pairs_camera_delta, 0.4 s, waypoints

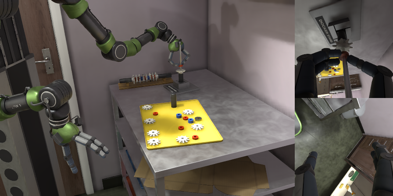R -187 199 924, 60 79 14, 74 -48 -48, 126, tips 0 -75 146, 12 74 147, -12 74 147. L 188 -183 1658, 22 97 1, 97 -22 0, 12, tips 0 15 128, 12 -13 129, -12 -15 130. Base. Camera 1435, -7 -92 -39

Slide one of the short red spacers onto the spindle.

R: position x=+0 y=+0 z=+0 index index_x=+0 index_y=+0 index_z=+0 middle middle_x=+0 middle_y=+0 middle_z=+0 | L: position x=+0 y=+17 z=+6 rotation rx=+0.1 ry=+0.0 rz=-0.1 grip=-1 thumb thumb_x=+0 thumb_y=+1 thumb_z=+0 index index_x=+0 index_y=-1 index_z=+0 middle middle_x=+0 middle_y=-1 middle_z=+0 | base forward=+0 left=+0 turn_left=+0.0
